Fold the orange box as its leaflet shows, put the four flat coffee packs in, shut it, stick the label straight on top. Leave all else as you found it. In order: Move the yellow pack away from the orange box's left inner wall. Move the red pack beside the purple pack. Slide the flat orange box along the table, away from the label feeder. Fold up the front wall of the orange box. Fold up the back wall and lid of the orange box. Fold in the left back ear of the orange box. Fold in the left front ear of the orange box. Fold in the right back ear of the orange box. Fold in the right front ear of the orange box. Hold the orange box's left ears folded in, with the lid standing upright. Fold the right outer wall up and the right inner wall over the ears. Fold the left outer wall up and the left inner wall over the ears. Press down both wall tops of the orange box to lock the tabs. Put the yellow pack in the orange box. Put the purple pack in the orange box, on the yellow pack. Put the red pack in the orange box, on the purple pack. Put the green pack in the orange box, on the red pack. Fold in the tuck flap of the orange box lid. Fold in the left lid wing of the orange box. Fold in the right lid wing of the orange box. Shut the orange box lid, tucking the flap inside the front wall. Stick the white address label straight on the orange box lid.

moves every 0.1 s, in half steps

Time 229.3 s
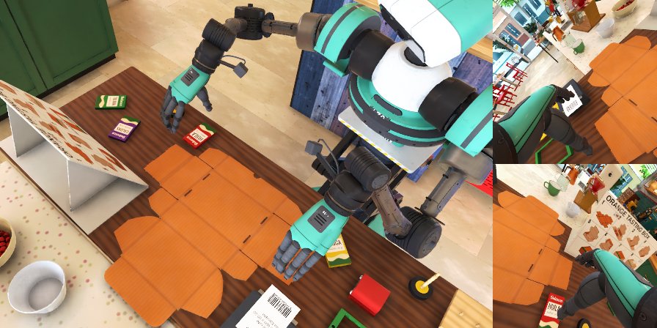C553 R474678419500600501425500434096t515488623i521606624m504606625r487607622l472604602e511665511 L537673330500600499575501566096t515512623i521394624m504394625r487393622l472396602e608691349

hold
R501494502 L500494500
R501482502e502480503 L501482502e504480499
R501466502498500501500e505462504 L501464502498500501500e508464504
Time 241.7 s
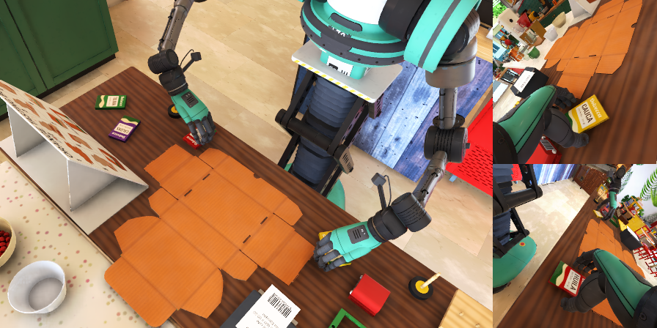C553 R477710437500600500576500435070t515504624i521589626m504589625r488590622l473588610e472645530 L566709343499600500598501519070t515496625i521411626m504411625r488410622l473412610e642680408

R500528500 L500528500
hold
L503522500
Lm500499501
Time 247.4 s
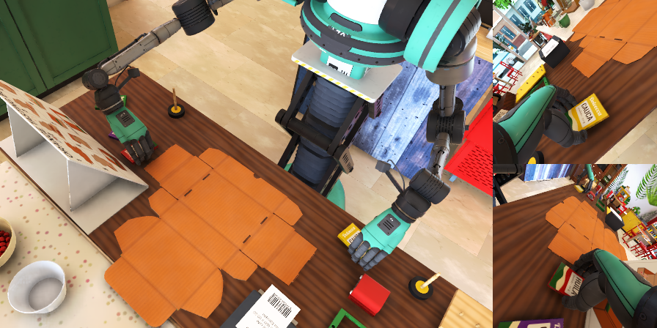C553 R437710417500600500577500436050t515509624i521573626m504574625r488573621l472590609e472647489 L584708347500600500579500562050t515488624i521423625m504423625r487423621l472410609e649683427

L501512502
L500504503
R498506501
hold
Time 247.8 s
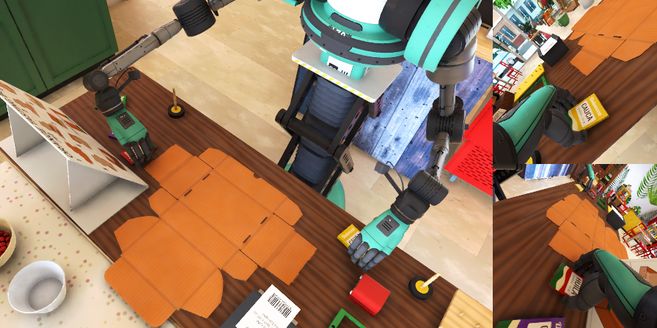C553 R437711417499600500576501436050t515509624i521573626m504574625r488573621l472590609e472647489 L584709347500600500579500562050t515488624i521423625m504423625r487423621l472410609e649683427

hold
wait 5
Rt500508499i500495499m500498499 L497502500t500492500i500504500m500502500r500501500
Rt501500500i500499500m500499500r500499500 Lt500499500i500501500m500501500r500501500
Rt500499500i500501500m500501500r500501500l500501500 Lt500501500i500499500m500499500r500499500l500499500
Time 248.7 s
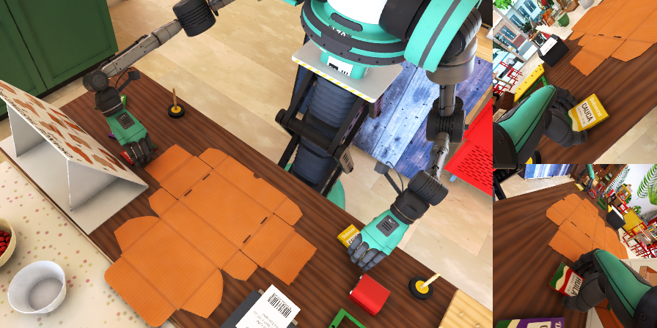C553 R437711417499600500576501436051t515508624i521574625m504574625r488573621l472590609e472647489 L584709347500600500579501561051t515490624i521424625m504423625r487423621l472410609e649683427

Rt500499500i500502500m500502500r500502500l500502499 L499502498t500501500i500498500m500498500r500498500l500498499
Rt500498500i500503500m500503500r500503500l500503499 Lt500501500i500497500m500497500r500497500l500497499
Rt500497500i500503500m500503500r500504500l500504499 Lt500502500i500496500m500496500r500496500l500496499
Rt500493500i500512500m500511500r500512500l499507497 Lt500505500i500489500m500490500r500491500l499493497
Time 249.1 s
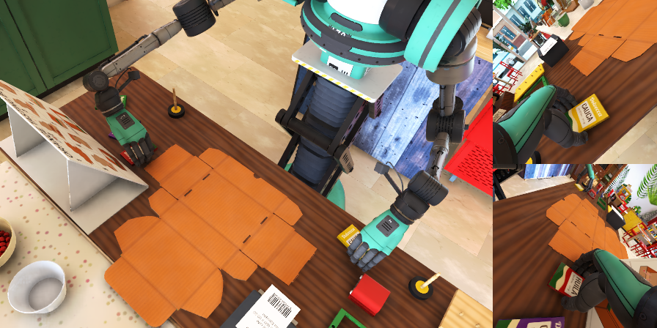C553 R437711417499600500576501436054t515507624i521576626m504576625r488576621l473591609e472647489 L584709347500600500579501561055t515492624i521422625m504422625r487421621l472409609e649683427

Rt499493500i500514499l500505498 Lt500504500i500488500m500489500l500496498
Rt499493500i500513499l500503499 Lt500501500i500489500m500490500l500498499
Ri500504500l500501500 Lt500498500i500494500m500493501l500499500
R500486503t500496499m500501500r500502500l500498501 L500484500t500499500i500501500m500495501r500499500l499499500
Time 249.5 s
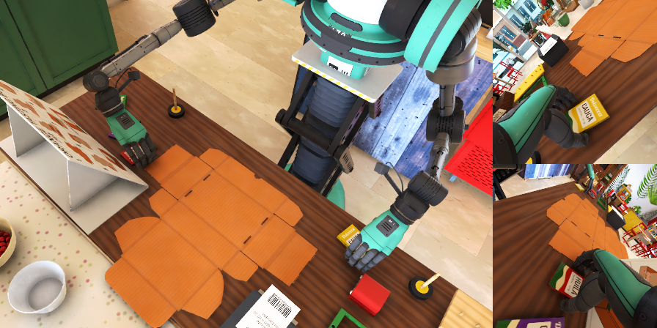C553 R437711417499600500576501436073t515500624i521590625m504586625r487587621l472595607e472647489 L584709347500600500579501561069t515494624i521409625m504411625r487413621l473408608e649683427

R498456501i500498500l500497501 L500454500i500503500l499500500
R500428500t500505500i500498500m500502500l500497501e484478525 L499426498m500501500r500499500l500502501e494498472
R500418500t500506501i500498500m500501500l500497501e483472523 L499418498m500503500l500502501
R501434502t500514501i500494500m500498500 L500434500m500504500
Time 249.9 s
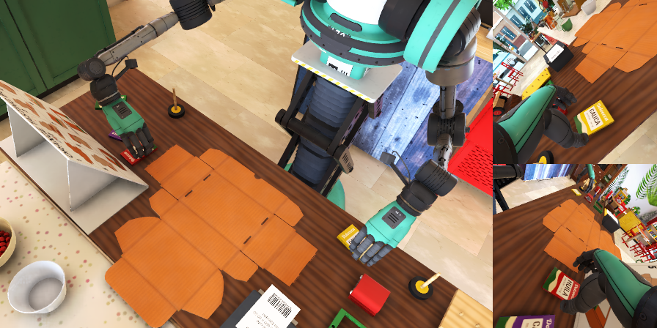C553 R437702417499600500576501435072t515501624i521588625m504588625r487588621l472592608e469644493 L583700347500600500579500561069t515494624i521412625m504409625r487412621l472408608e649683423

R501466502t500502500i500499500m500500501 L500466500
Rt500500499i500501500m500501500
R502500499t500497500
Ri500502500
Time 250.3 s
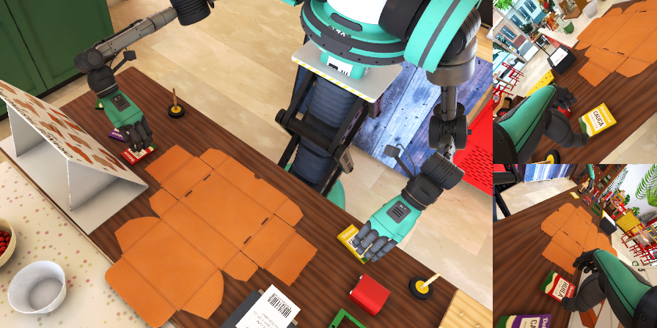C553 R437696418499600500576501435067t515506624i521587625m504588625r487588621l472590609e469643494 L583693347500600500579500562068t515494624i521412625m504412626r487412621l472409609e648682421

hold
hold
hold
L501498502
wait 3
Lt500501500i500499500m500501500
R500500500 Lt500505501i498495501m500513496r500506499l501502501
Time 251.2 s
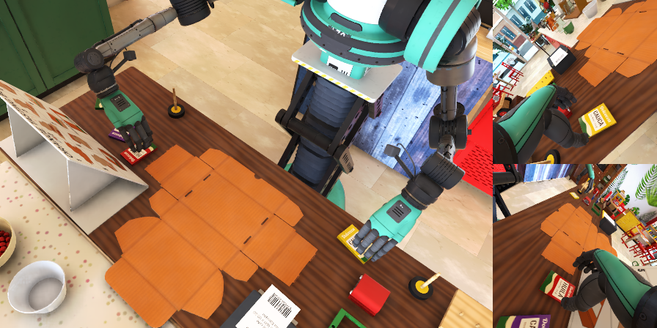C553 R437696417499600500576501435067t515506625i521588625m504588625r487588621l472590609e469643494 L584693347500600500579500561068t515494624i521412625m504412626r487412621l472409609e649682421

Lt500511500i496489500m501535480r501527490l503519502
Lt500515499i495486499m502540462r502545467l506544490
Lt500513498i496489498m502529459r502539453l506550463
Lr502520461l503530451
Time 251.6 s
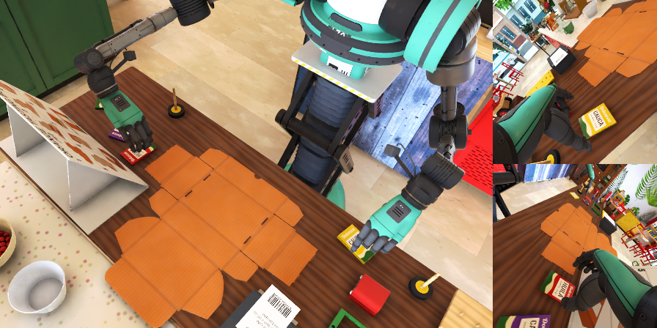C553 R437696417499600500576501435067t515506625i521588625m504588625r487588621l472590609e469643494 L584693347500600500579500561068t515508624i517398625m505451596r489450600l477444606e649682421

Ll500506465
Lm500501494l500498487
Lm500499495r500499495l501499495
R516502488 L482500516498500501500
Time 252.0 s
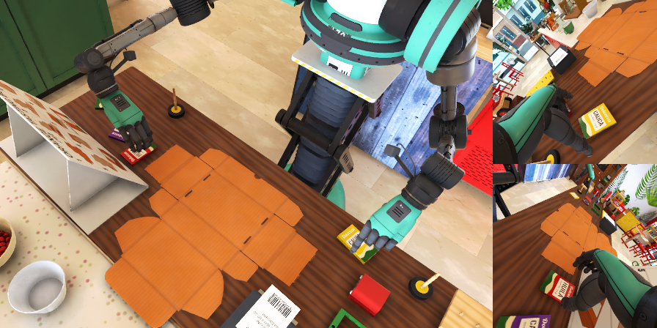C553 R437696417499600500576501435067t515506625i521588625m504588625r487588621l472590609e469643494 L584693347500600500579500561072t515512623i515395624m506457576r490461570l479462562e649682421

R543504464 L448500545498500504500l500500498
R564506446 L422500570496500505500
R572508440 L414500578495502506500
R572508440502500499500 L412500580495502506500l500499500
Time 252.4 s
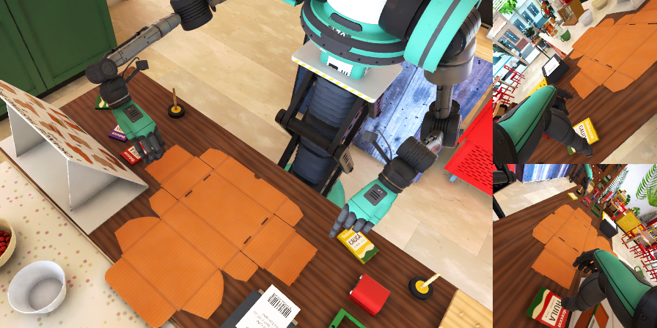C553 R446697410499600500576501435067t515506625i521588625m504588625r487588621l472590609e470646492 L573693357497600498579503561072t515513623i515395624m506456574r490460567l479462560e645684426

R575508440 L411500578495502506500
R574506438 L411500578495502506500
R574510438e514510469 L412500580495502506500
R574508438e515506463 L412498580495502506500e473508508
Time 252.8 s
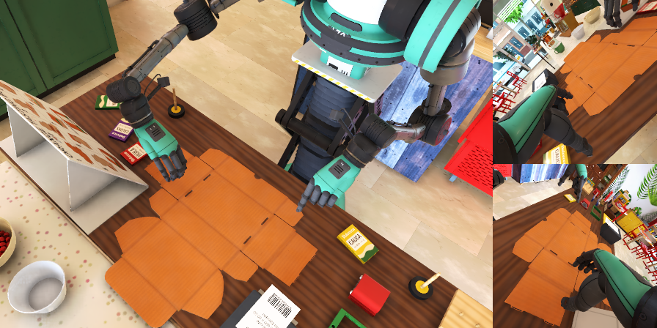C553 R463699396499600501576501436067t515506625i521588625m504588625r487588621l472590609e474648485 L553694374493600494579510560072t515513623i515395624m506456574r490460567l478461560e639687431

R572508440499500498500e518506461 L411498578496502508500e472508503
R574508438 L413502577496502508500e474504495
R575510440 L414508578496502508500e470504490
R567520446 L430532563495502506500e487502490
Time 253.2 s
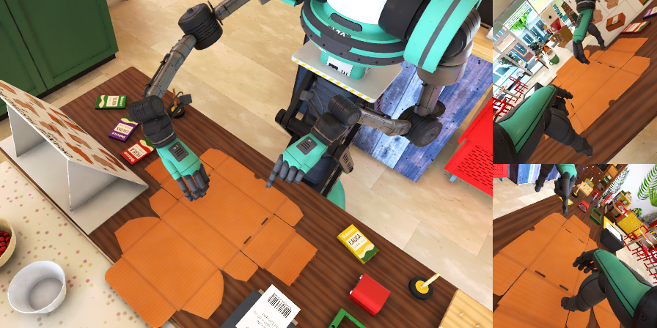C553 R478701384500600501576501436067t515506625i521588625m504588625r487588621l472590609e478650477 L535694390488599491579515559072t515513623i515395624m506456574r490460567l478461560e633688430

R551542458 L458572540e509500506
R532546473 L482578519
R516526488 L496546508
L501514502
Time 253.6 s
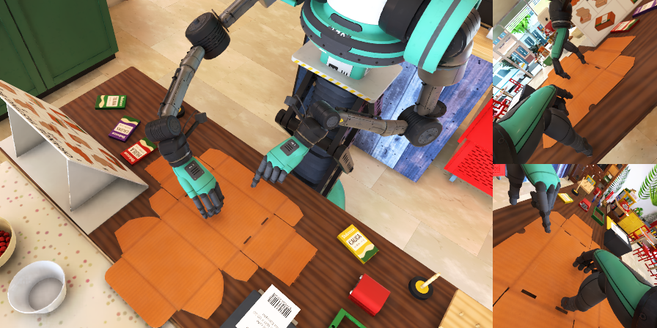C553 R485708377500600501577501436067t515506625i521588625m504588625r487588621l472590609e483652471 L529706395486599490579517558072t515513623i515395624m506456574r490460567l478461560e634688432

hold
hold
R500514500501498502500
R502528499504498505500
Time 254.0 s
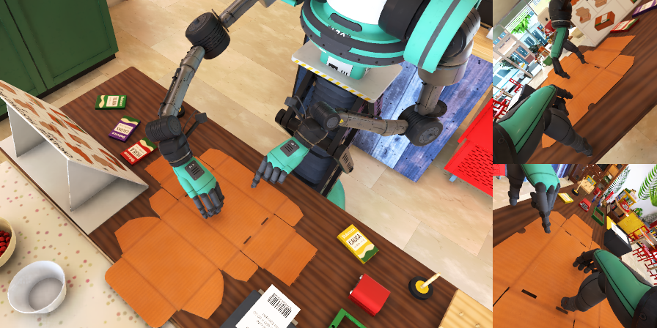C553 R485708377499600500577501436067t515506625i521588625m504588625r487588621l472590609e483652471 L529706395486598490579517558072t515513623i515395624m506456574r490460567l478461560e634688432

R502536499506500505500
R502532499505502506500
R500532503
R497532502505500504500
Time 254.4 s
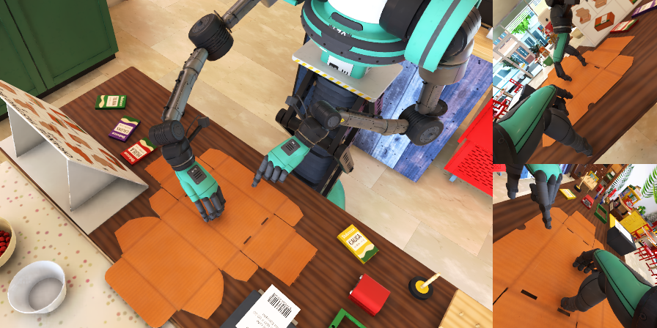C553 R486711377497600501577503436067t515505625i522587625m504587624r487588621l472590609e484652469 L529706396486598489579518558072t515513623i515395624m506456574r490460567l478461560e634688432

R497532502
Ri499502501m500502502
Rm499503502
hold
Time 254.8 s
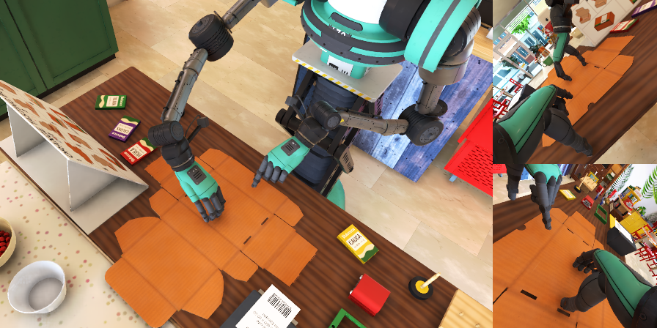C553 R486711377498600502577503436067t515505625i521586625m504586625r487588621l472590609e484652469 L529706396486598489579518558072t515513623i515395624m506456574r490460567l478461560e634688432

Rt500502500m499504502
Ri499503500 L496502491
R497532502i499504500m500505501 L494502489
hold
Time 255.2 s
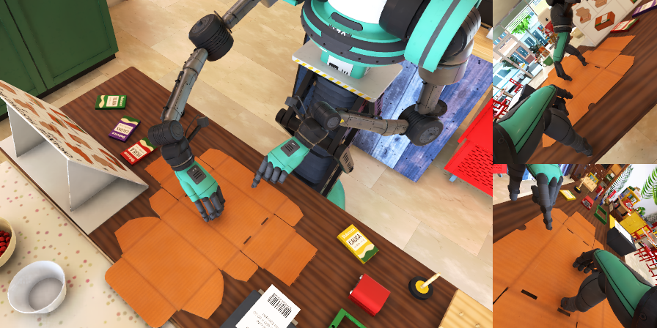C553 R486711377498600501577502436067t515505624i521587625m504587625r487588621l472590609e484652469 L529706395486598489579518558072t515513623i515395624m506456574r490460567l478461560e634688432

hold
Ri499504500m499505502
hold
Ri499504500m499505502 Lt500496501i500503501
Rt500502499m499506502 Lt500491502i500509502
Lt500489501i500511501
Ri499505500 Lt500488500i500512499
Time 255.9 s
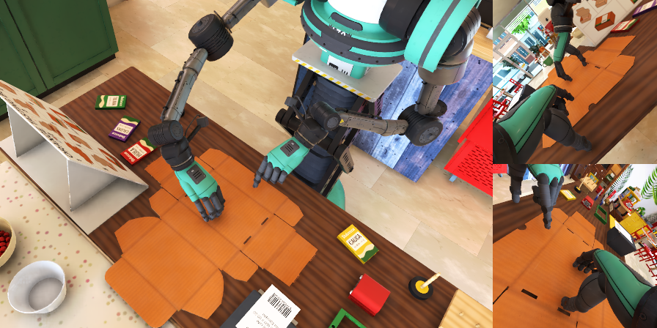C553 R485711377498600501577502436065t515507624i521587625m504587625r487588621l472590609e484652469 L529706395486598489579518558059t515504625i515404626m506456574r490460567l478461560e634688432

Rt499500500 Lt500490496i500510493
Rt500499501m500507502 Lt500490490i500512485
Rt500498501 Lt501488483i501512484
Lt501491486i501510489
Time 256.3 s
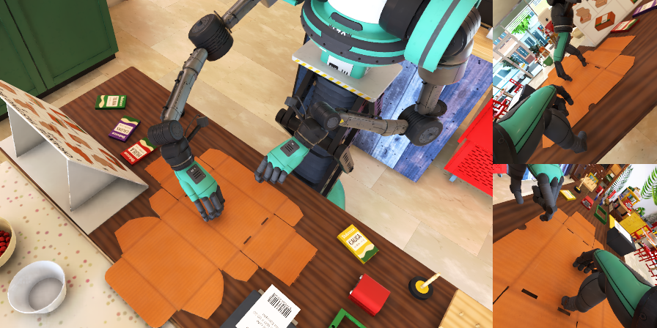C553 R485711377498600501577502436065t515507624i521588626m504587625r487588621l472590609e484652469 L529706395486598489579518558039t515491618i516418615m506456574r490460567l478461560e634688432

Rm499507502 Lt501489491i501510496
Rt499497500 Lt501489497i501510499
Ri499505500 Lt501489499i501505500
Rt499496500 Lt501491500i501505500
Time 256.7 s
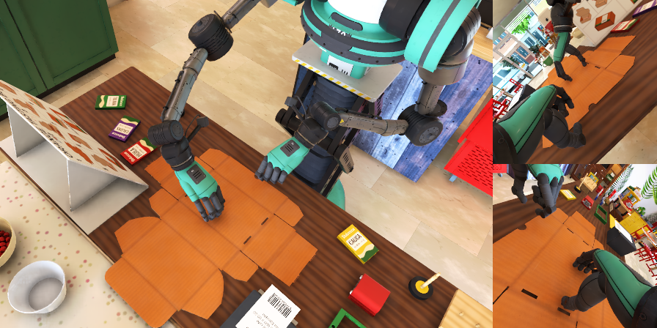C553 R485711377498600501577503436065t515507624i521588626m504587625r487588621l472590609e484652469 L529706395486598489579518558019t517478607i517431608m506456574r490460567l478461560e634688432

Rm499508502 Lt499502499i500503499r500500499
Lt499507500i500501500
Rt500497500 Lt500502500i500501500
Lt500498500
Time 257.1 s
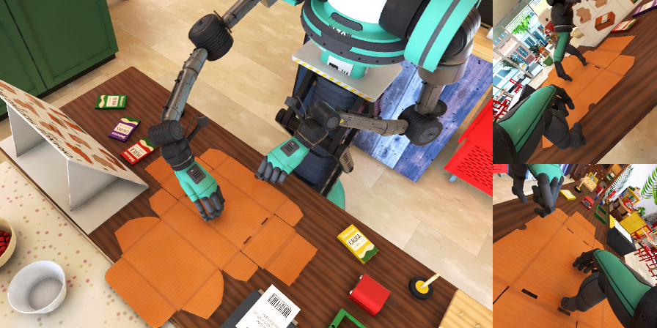C553 R485711377498600501577502436067t515506625i521588626m504588625r487588621l472590609e484652469 L529706395486598489579518558018t517478606i517434607m506456574r490460566l478461560e634688432

Ri499505499m499508502 Lt501496500
Lt501495500i500501500
Rt500501500i500503500m500504502 Lt500492498i501508497m500500499r500500499l501500499
Rt500507500i500495501m500500501 Lt500501500i500501500m500501500l501500500
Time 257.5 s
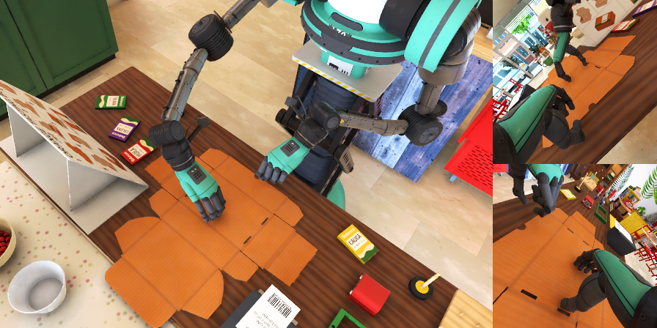C553 R486711377497600501577503436070t515504625i520592625m504587625r487588621l472590609e484652469 L529706395486598489579518558012t518473607i518435607m506456574r490460566l478461560e634688432

Rt500514500i500491501m500498501 Lt500500499i500501500r500500501
Rt501519499i500488500m499497500 Lt500501501i499496502m500500501r500500501
Rt501517499i500489500
Rt501513499m499499500
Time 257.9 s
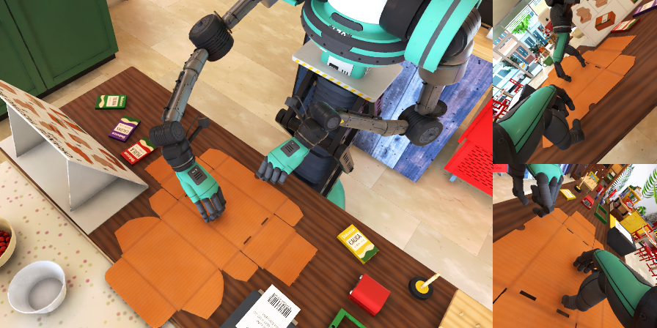C553 R486711376497600502577503436061t515511624i520590625m504584624r487588621l472590609e484652469 L529706395486598489579518558010t517471606i517435608m506457574r490460566l479461560e634688432

Rt500505500i500493500m500501501
Rt500499501i500494501m500502501
Rt500497501i500495501m500503501
Rt500496501i500496501
Rt500495500
Rt500494500i500497500
Rm500504501
Rt500494500
L496502498
Rt500493500
R493532508505500504500
Ri500498500 L496502498
hold
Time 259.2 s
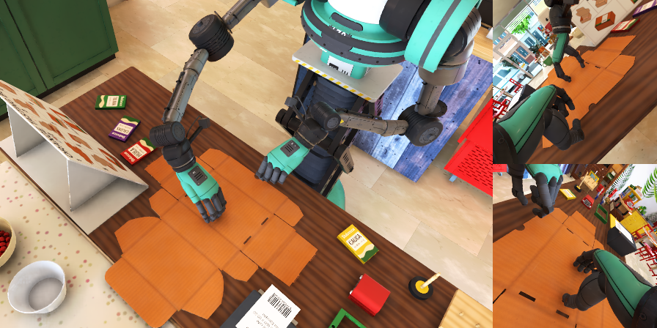C553 R486711376497600502577504436059t515512624i521590625m504584624r487588621l472590609e485652469 L529706395486598489579518558010t517471606i517435608m506456574r490460566l479461560e634688432

hold
L498514497
R493530508 L498530497
L496542495
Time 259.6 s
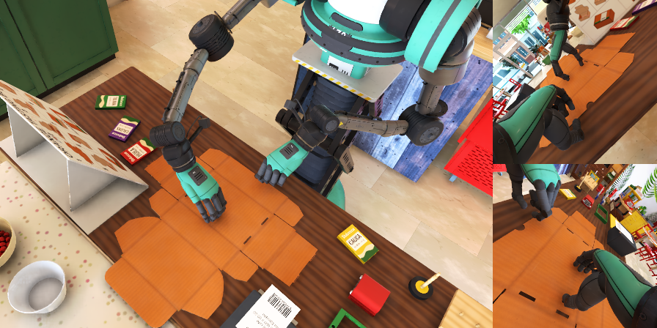C553 R486711376497600502577504436060t515511624i521590625m504584624r487588621l472590609e485652469 L529709395486598489579518558010t517471606i517435608m506456574r490460566l479461560e634688432

R493528508 L495544496
L496532498
hold
L498510497
Lt501502501
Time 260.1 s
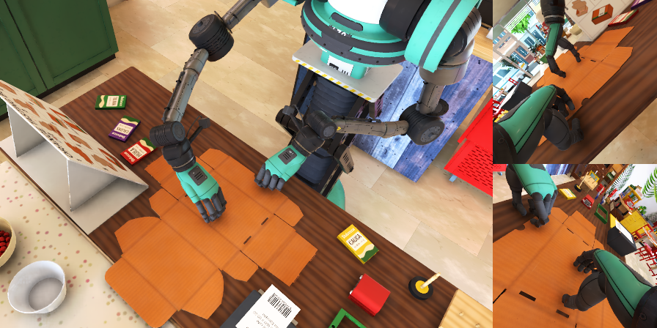C553 R486711376497600502577504436061t515511624i521590625m504584624r487588621l472590609e484652469 L528714395486598490579518558009t517470605i517435608m506456574r490460566l479461560e635688433

hold
L496508495t501502502
L490508487t501502502
L484508479
L481510475
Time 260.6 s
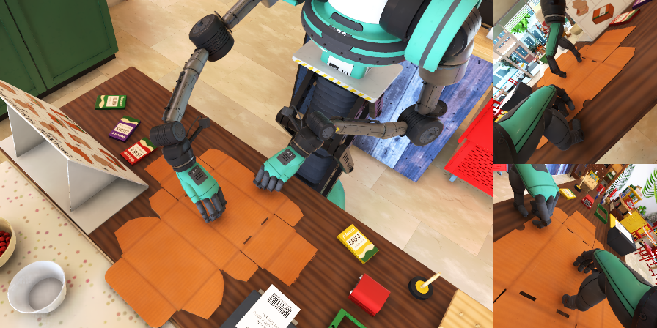C553 R486711376497600502577504436062t515510624i521590625m504585624r487588621l472590609e484652469 L527714393486598490579517558010t518471606i517435608m506456574r490460566l479461560e634688432

L481510475
L479510476
L481510475t500501502
Lt499499501
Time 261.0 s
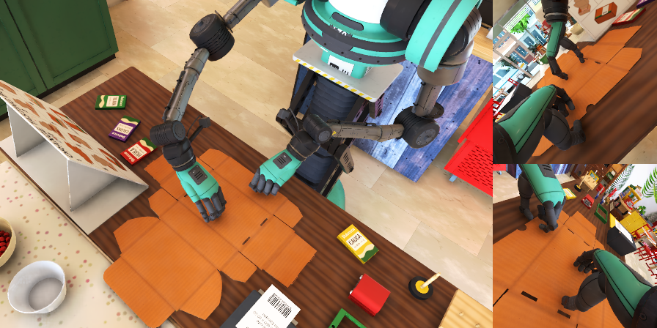C553 R486711377496600501577504436065t515508624i520590625m504585624r487588621l472590609e484652469 L524713390486599490579517558013t519474607i517435608m506456574r490460566l479461560e630688429

hold
L490514487t498497500
Ri501498501 Lt498496500
Lt498495499
L495506486497502502500t498494499
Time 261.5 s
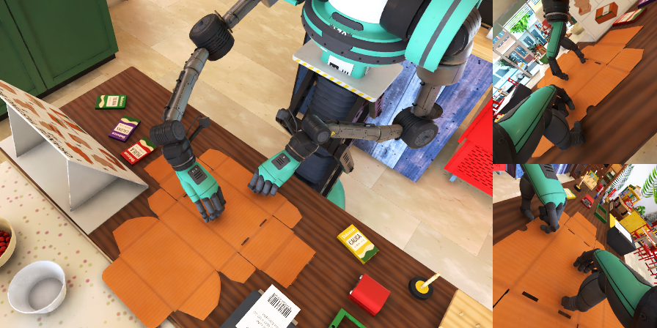C553 R486711377497600501577503436065t515507624i520589625m504586624r487588621l472590609e484652469 L524713390486599490579517558015t518475608i517435608m506456574r490460566l479461560e629689429

L496492485495504506500t498493499
L495480484491504512500t498492498
L493470485489502516500t498494498i500502500
L494474489491500512500t499495497i500502499
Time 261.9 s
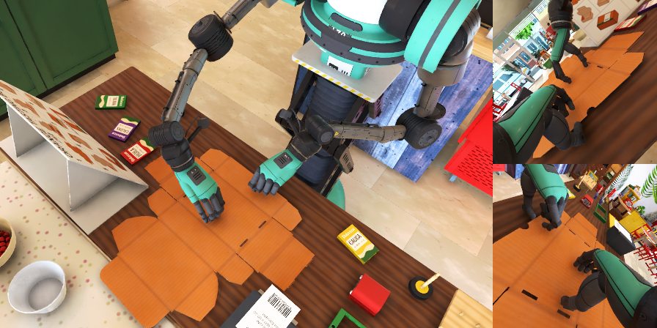C553 R485711376497600501576503436065t516507624i520590625m504586624r487588621l472590609e484652469 L523710389480597486579524556015t517476609i517435608m506456574r490460566l479461560e633688429

L497486492t500491495i501505497m500500498r500500498l500500498
L499496496t501487494i502508496m500500497r500500497l500500497
L503504500t502487495i502511495m500500497r500500497
L507504502t500505502i499498502m500500499r500500499l501500500
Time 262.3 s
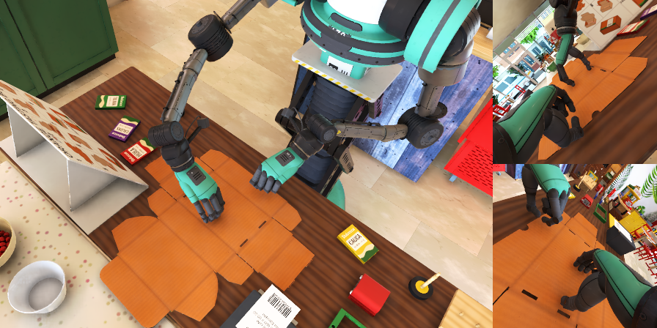C553 R485711376497600501576503436065t517507624i520590625m504586624r487588621l472590609e484652469 L524708388478596484579527555000t518464603i519443604m506456572r490460563l479461557e634688429

L507504502t499503503i499500504m500500503r500500503l500500502
Lt499503503i499501504r500500503
Li500504501
Lt500497500i500505500
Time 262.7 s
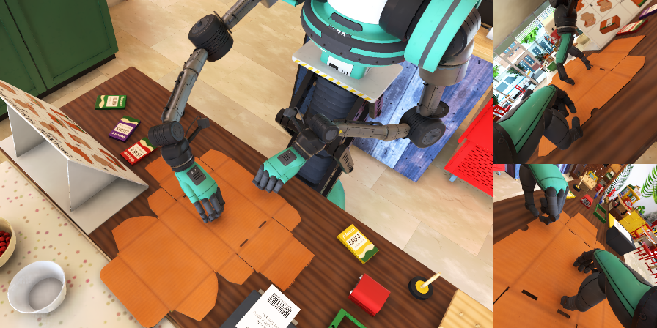C553 R485711376497600501576503436065t516507624i520590625m504586624r487588621l472590609e484652469 L525709389478596484579527555001t517466606i519444608m506457574r490460566l479461559e635688430

Lt500496500i500505499
Lt500496500
Lt500496500i500503500
Lt500497500i500501500
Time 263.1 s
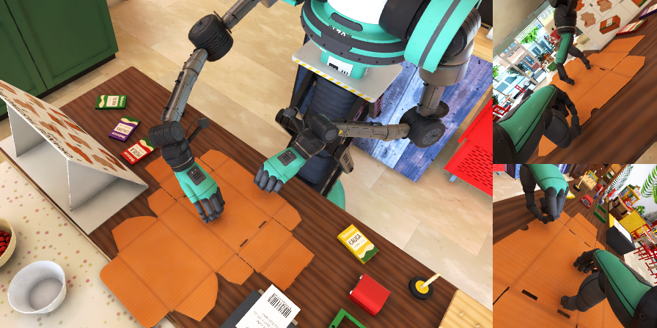C553 R485711376497600501576503436065t516507624i520590625m504586624r487588621l472590609e484652469 L525709389478596484579527555000t517462606i519448608m506457574r490460566l479461559e635688430

R501526512 L500494500t500496500
R509522521 L507478502t500495500
R517520529 L514464505t501496497i501505497m500500499r500500499
R524520537508496504500 L520456507500504500500t501497497m500500497r500500497l501500497
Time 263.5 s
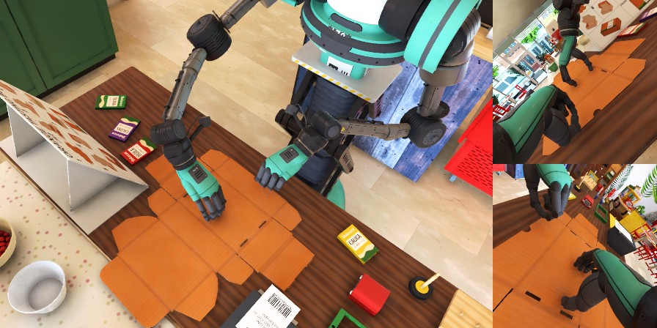C553 R486711377497600501576503435066t515507624i519590625m503587624r487588621l472590609e483653472 L526706389478596484579527555000t517459607i519448608m506457574r490460566l479461559e636688430

R528518539 L529460508500506497500t501499498i501503498m500500498r500500498l501500498
R528518539507494502500t500499500 L536470508502510496500t500500499i500500499
R526518538i502498500 L542478508504512495500t500501500i499496500m500500501r500500501l500500502
R526518538i503498500m501502501 L545482506505516494500t500505500i499492500m500500502r500500502
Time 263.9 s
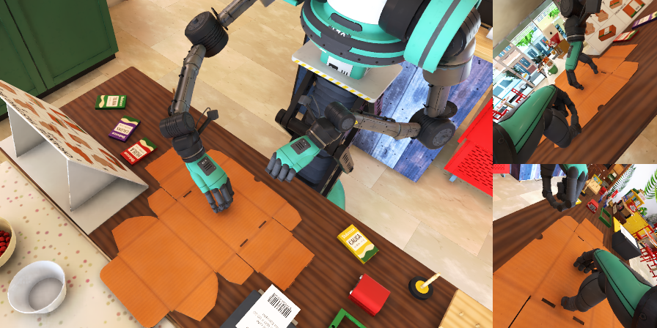C553 R492711384497600501577503437067t515506624i519589625m503587625r487588621l472590609e481656479 L533698391479597486582525551000t517461606i519448607m506457572r490460564l479461558e642686427

R526518538505496504500 L548484506504516492500t500503501i499495501
R528518539i502498501 L546486508504516492500t500505500i499493500
R529518538507496502500 L546486508508516491500i499496500
R528518539i502498501m502502502 L544484504517522487500t500505500i499495500
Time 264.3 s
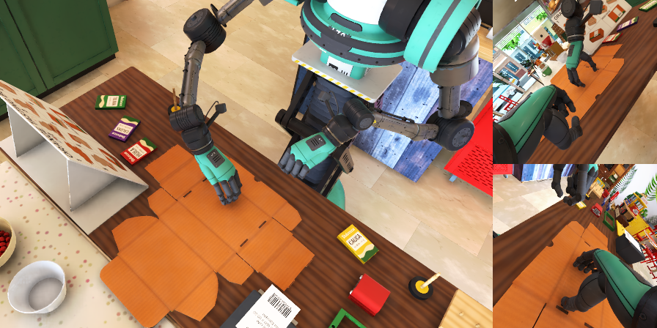C553 R497711390497600501578503437067t515506624i520588625m503588625r487588621l472590609e479658486 L543695393483598492589519541003t517466606i518440607m507457574r490460566l479461559e651682422

R526518538508496504500 L544484504525528483500
R526518538e493500523 L544482502525530483500t500504500i499496500
R524518535507494502500m501501501 L540484502521526489500t500503500
R517518525 L524490502512516493500i500498500
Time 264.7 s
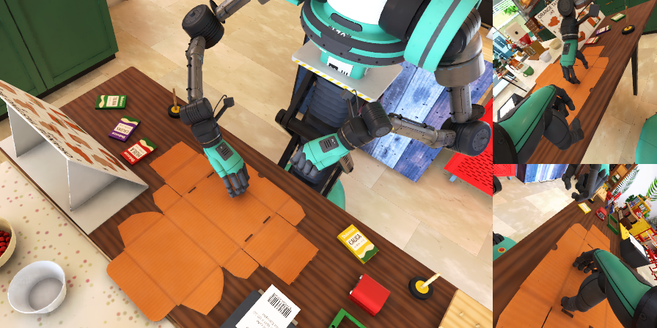C553 R501711395496600501578504438067t515506624i521588626m504588625r487588621l472590609e478658491 L551692395492599507596506527009t517470606i518436608m507457574r490460566l479461559e655677413

hold
hold
Ri501499500
hold
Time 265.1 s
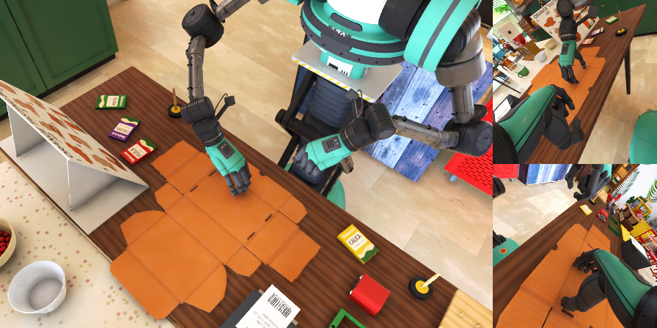C553 R502711396497600501579503439067t515506624i521588626m504588625r487588621l472590609e478658492 L553692395495599511597503523010t517471606i518435608m507457574r490460566l479461559e655676412

hold
L500500500
L501498502
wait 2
Ri500499500 L500500500
hold
Rm502501502
Lt500501503i499498504m500500502
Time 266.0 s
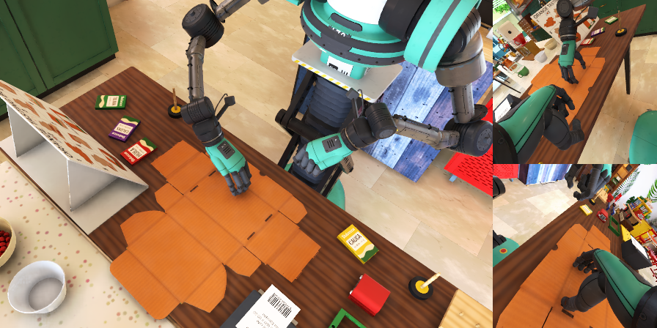C553 R502711396497600501579503439067t515506624i521588625m504588625r487588621l472590609e478658492 L553691396495599511597503523011t517471606i518435608m507457574r490460566l479461559e656676412

Ri501500500m502501502 Lt501509511i499488513m499498515r500501506l500501503
Lt502521517i500473517m498481539r499497529l501503517
R502518509i500500499 Lt501534514i502466511m498457547r496466553l498486542
Ri499500500 Lt498530506i504477503m499447533r496438548l493452545
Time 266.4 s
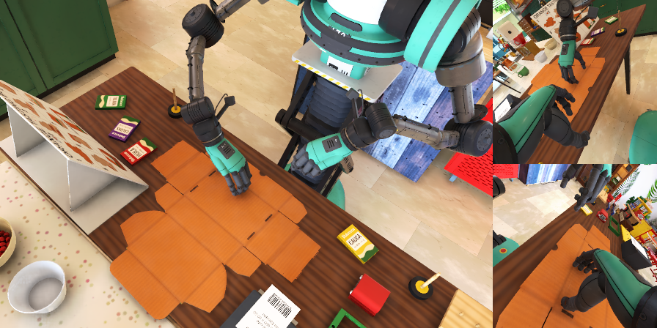C553 R502711396497600501579503439067t515506624i522587625m504588625r487588621l472590609e478658492 L553691396495599511597503523054t519492624i517407626m504440613r489456598l480463580e656676412

Li504488499m500460512r497442525l492439526
Lt497509498i503495499m500477500r501469504l494455503
Rm502502502 Lt498504499m500488499r501485497l499477493
Li500499500m500493500r501492498l501491495
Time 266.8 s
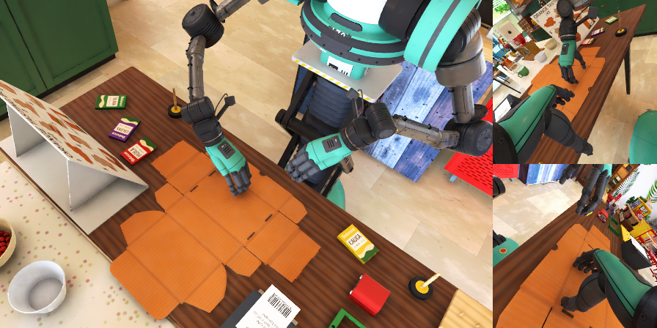C553 R502711396497600501579503439067t515506624i521588625m504588625r487588621l472590609e478658492 L553691396495599511597503523096t515512623i521394624m504395625r487396622l472401605e656676412

R502512509507500502500t500502500i500498500m501498501r500498500l500498500 L498500494500498500500t499496502i500502501m500502501r500499499l500496498
R496482508508504504500t500507500i500496500m500498500 L492498466499486496500t500493502i500501500m500503500
R487452510508514504500t500515499i500492500m500495500r500497500l500498500 L484498437500474490500t500485503i500504501m500505500r500506500l500501501
R464444505505536504500t501525497i500487499m500492499 L478496419500468487500t500497501i500504501m500503500r500503500l500502501
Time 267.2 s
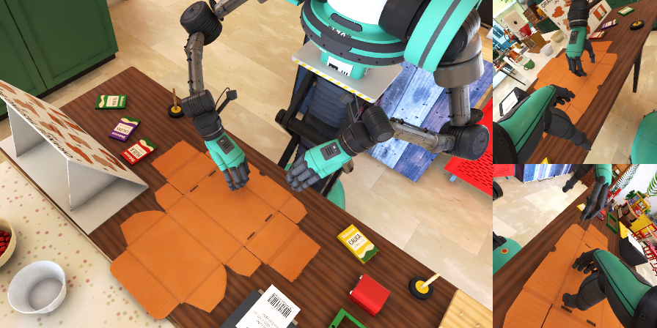C553 R500705398495600504575506434052t515516624i521582625m504585625r487586621l473588609e476657493 L551691387497599511594499534090t515503625i521398625m504399625r487399622l472401605e652677409

R443464508506556501500t500497500i500501500m500498500r500498500l500498500 L477496417500468487500t500496499i500507500m500507500r500506500l500504502
R433484508507566500500i500505500 L478494416499468488500t500496499m500505500l500503501
R432490509507570500500t499489501i500503500m500499500r500496500l500496500 L478496416497466487500t500494499i500506500m500507500r500506500l500504502
R433492508506570501500t500495500i500501500m500501500r500499500l500499500 L478496416497466487500t500492499i500505500m500509500r500509500l500505502
